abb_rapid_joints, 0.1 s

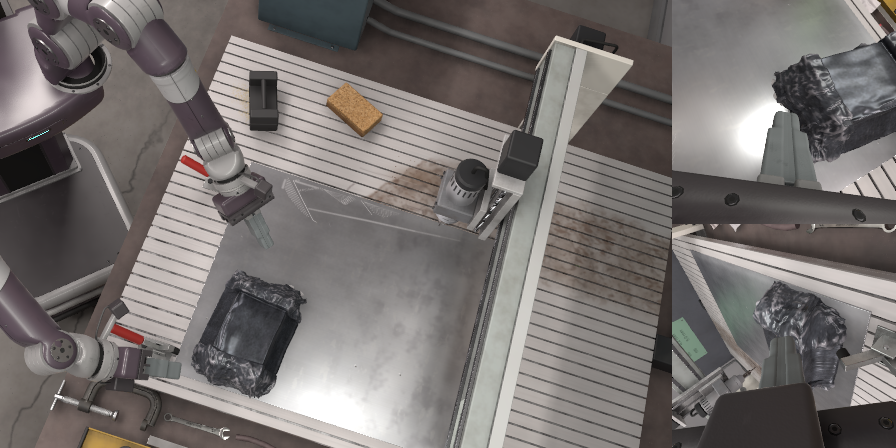R joints -15 55 23 42 65 40 7, 666 111 118, 35 70 -62, -44 -46 -77, 0. L joints 26 7 50 94 -35 -19 -157, 518 362 110, 70 13 -70, 18 -98 0, 0. Torso joints 647. Camera 973 83 1563, -27 26 -93, 47 88 11
T_ROB_R: MoveAbsJ [-15.2,55.0,23.2,41.8,65.0,40.1,7.3], vmax, fine, tool0;
T_ROB_R: g_MoveTo 0.0;
T_ROB_L: MoveAbsJ [25.7,7.2,49.9,94.2,-35.4,-19.0,-156.8], vmax, fine, tool0;
T_ROB_L: g_MoveTo 0.0;
Set_torso [647.4];

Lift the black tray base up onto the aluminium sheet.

T_ROB_R: MoveAbsJ [-15.2,54.3,22.8,42.4,64.4,40.3,8.1], vmax, fine, tool0;
T_ROB_L: MoveAbsJ [25.6,6.2,49.4,94.4,-37.1,-18.1,-154.9], vmax, fine, tool0;
Set_torso [629.8];
